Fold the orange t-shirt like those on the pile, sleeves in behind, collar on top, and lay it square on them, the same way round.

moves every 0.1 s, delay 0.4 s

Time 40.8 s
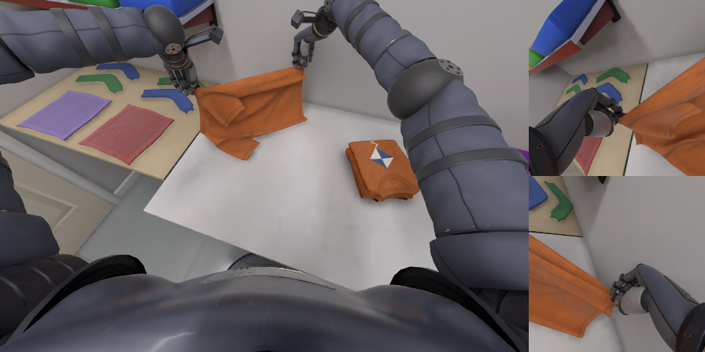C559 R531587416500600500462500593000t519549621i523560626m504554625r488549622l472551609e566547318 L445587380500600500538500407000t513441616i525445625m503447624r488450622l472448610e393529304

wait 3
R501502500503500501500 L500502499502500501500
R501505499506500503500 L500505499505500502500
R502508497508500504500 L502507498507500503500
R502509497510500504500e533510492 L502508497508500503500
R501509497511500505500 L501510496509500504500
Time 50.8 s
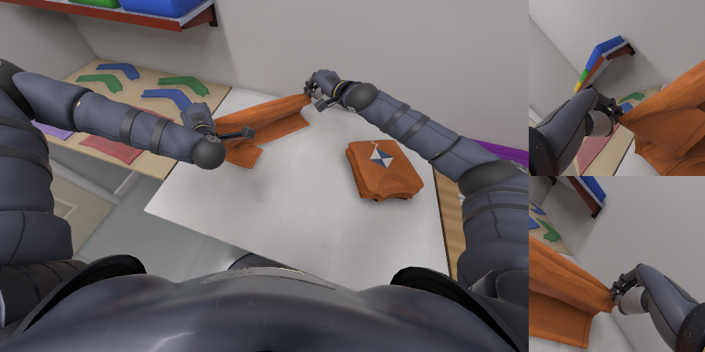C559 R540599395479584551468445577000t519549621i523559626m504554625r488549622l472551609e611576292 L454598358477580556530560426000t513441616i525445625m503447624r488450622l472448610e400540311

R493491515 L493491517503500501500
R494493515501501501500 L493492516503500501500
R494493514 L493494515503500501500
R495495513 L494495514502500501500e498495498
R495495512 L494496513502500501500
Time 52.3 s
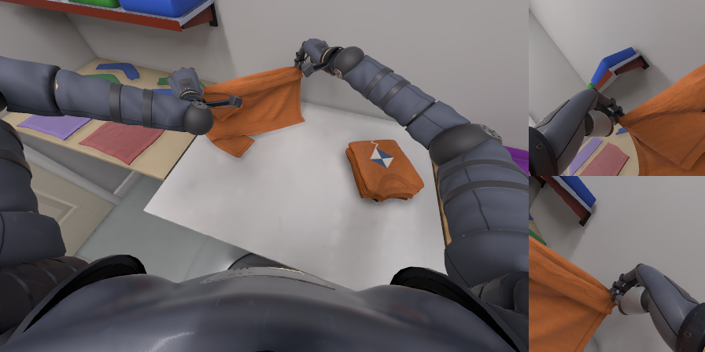C559 R532587415478582553469443576000t519549621i523559626m504554625r488549622l472551609e596568306 L445586379473571565527571435000t513441616i525445625m503447624r488450622l472448610e396535307

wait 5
R501502498501499500500 L501502498
R502505495 L502505495501500501500
R503507494501500501500 L503507493502500501500
R503507493502500501500 L503508492502500501500
R504509492502500501500 L503510491502500501500
R504510491502500501500 L503511491e507505505
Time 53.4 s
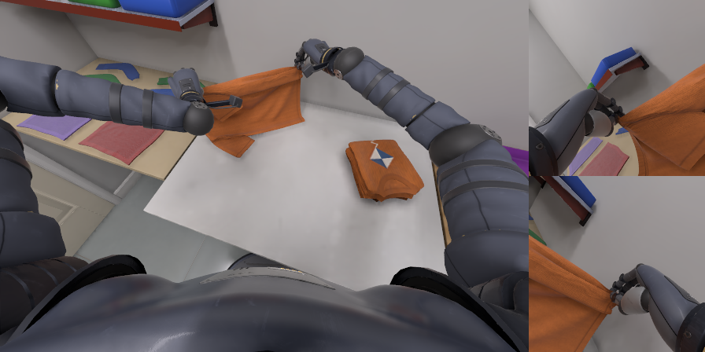C559 R532587415478582553469442575000t519549621i523559626m504554625r488549622l472551609e597569305 L445586379473571566527571435000t513441616i525445625m503447624r488450622l472448610e396535307

R504512490502500501500 L504512490501500500500
R505512489502500501500e508512489 L505512489501500500500
R505513488502500501500e508512489 L505513487501500501500
R505513488502500501500 L505514487e504516504
R505515488502500501500 L506515487e499521502
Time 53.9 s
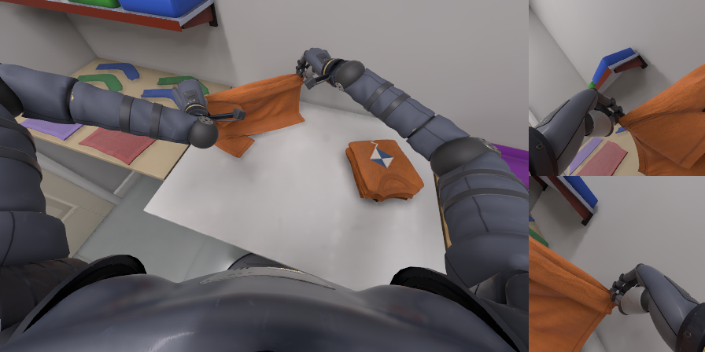C559 R534592411477580556469440574000t519549621i523559626m504554625r488549622l472551609e600574302 L447591375472568568526573437000t513441616i525445625m503447624r488450622l472448610e398538309

R505515488502500501500 L505515486
R505515487502500500500 L505515486
R506514487502500500500 L506514486499500499500
R506515487502500501500 L506515486498500499500
R505515487 L506514486497500499500
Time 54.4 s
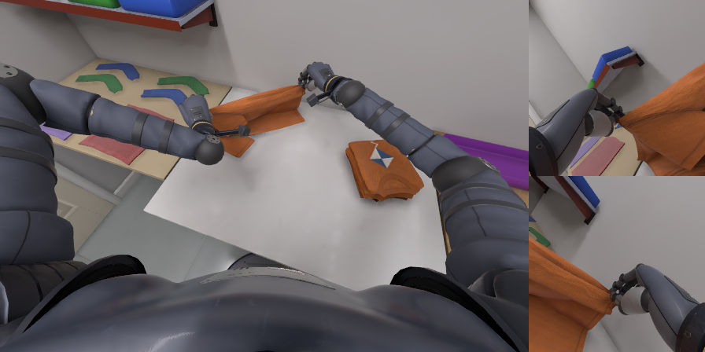C559 R536599405475577559471436571000t519549621i523559626m504554625r488549622l472551609e604582295 L449598368472567569525574438000t513441616i525445625m503447624r488450622l472448610e400545312

R505514488501500501500 L505514486496500499500
R505513488 L505513487496500498500
R505514488501500500500 L505513488495500498500e504505502
R504513489 L505512489495500498500
R504512490501500500500 L505510489495500498500
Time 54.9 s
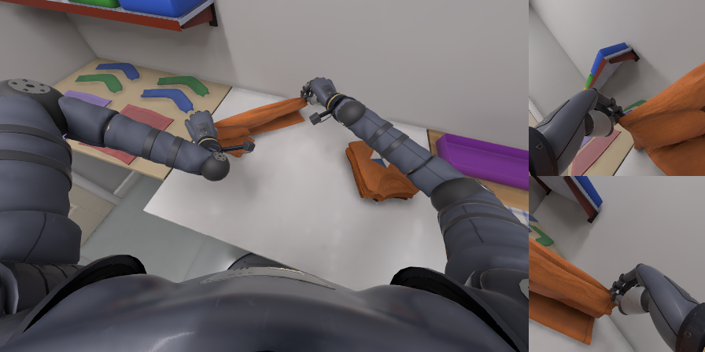C559 R539607398475575561471434569000t519549621i523559626m504554625r488549622l472551609e606590287 L453606361473569567526572436000t513441616i525445625m503447624r488450622l472448610e402552313

R504510491 L504510490495500498500
R503509492501500501500 L503508491496500498500
R503508493 L503508492496500498500
R502508494 L502506494496500498500
R503506495 L502505495497500499500
